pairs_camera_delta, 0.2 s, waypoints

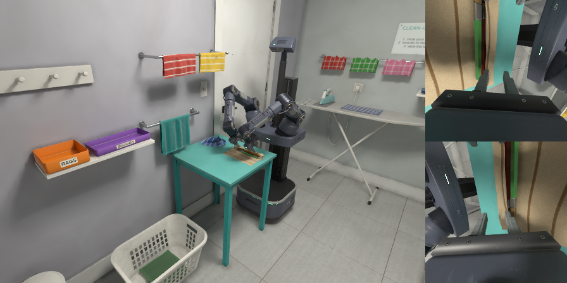R 209 13 1797, 45 51 73, -54 81 -24, 39. L 306 52 1711, 44 52 73, 54 -81 24, 32. Base. Camera 796, 1 -92 -40

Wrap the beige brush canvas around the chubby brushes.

R: position x=+7 y=-6 z=+5 rotation rx=-5.5 ry=-2.2 rz=+4.7 grip=+6 | L: position x=+7 y=-6 z=+5 rotation rx=-5.4 ry=-2.1 rz=+4.7 grip=+14 | base forward=+0 left=+0 turn_left=+0.0
